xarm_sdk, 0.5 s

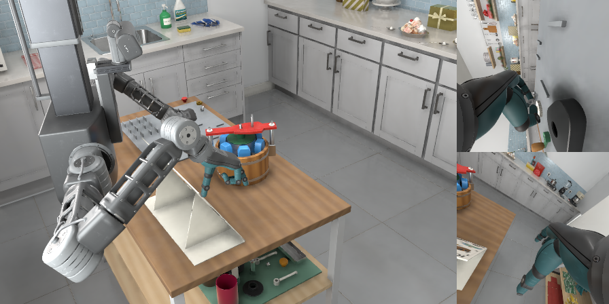R 399 -400 345, 0 0 -100, 98 18 0, 72, tips 15 -12 123, 16 105 124, 7 44 75, -10 40 66. L 364 588 57, -19 80 -57, -95 -30 -10, 4, tips 18 -33 106, 18 -59 108, 6 -45 63, -10 -43 56. Base. Camera 266 -1372 1035, 13 85 -51, 98 -18 -6
right.set_servo_cartesian([398.8, -400.5, 344.9, -179.8, 0.1, 100.1])
right.set_gripper_position(634)
right.move_thumb(15.1, -12.2, 123.0)
right.move_index(15.6, 105.2, 123.6)
right.move_middle(6.6, 43.7, 74.6)
right.move_ring(-10.0, 40.4, 66.1)
left.set_servo_cartesian([364.1, 588.1, 56.6, -169.9, 54.6, -64.0])
left.set_gripper_position(37)
left.move_thumb(17.5, -32.7, 106.4)
left.move_index(18.1, -59.0, 108.4)
left.move_middle(6.4, -44.9, 62.7)
left.move_ring(-9.9, -42.7, 56.0)
base.move(0.0, 0.0, 0.0)

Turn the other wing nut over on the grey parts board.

right.set_servo_cartesian([398.6, -400.4, 345.0, -179.8, 0.0, 100.1])
right.set_gripper_position(632)
right.move_thumb(14.8, -11.9, 122.7)
right.move_index(15.7, 105.4, 123.5)
right.move_middle(6.6, 43.8, 74.5)
right.move_ring(-10.0, 40.6, 65.5)
left.set_servo_cartesian([393.7, 575.7, 55.3, -165.6, 33.9, -55.0])
left.set_gripper_position(0)
left.move_thumb(17.6, -37.0, 104.1)
left.move_index(19.2, -52.2, 105.1)
left.move_middle(6.4, -45.0, 62.8)
left.move_ring(-9.9, -42.7, 55.9)
base.move(0.0, 0.1, 0.0)
